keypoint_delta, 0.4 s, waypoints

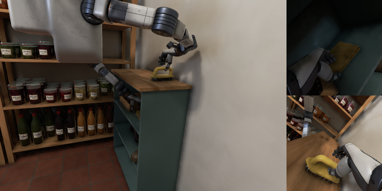R 127 92 941, -21 91 37, -44 -42 79, 46, tips 15 17 124, 21 77 125, 4 78 125, -12 78 122, -27 80 109. L -9 432 1038, 19 98 1, -98 19 3, 40, tips 15 -19 124, 21 -74 125, 4 -74 125, -13 -75 122, -28 -77 109. Camera 982, 2 29 96, 100 -6 0

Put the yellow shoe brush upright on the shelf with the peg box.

R499513503502502498498498505t500500500i500500500m500500500r500500500l500501500 L499504500495500501504499501t500500500m500500500r500499500l500500500
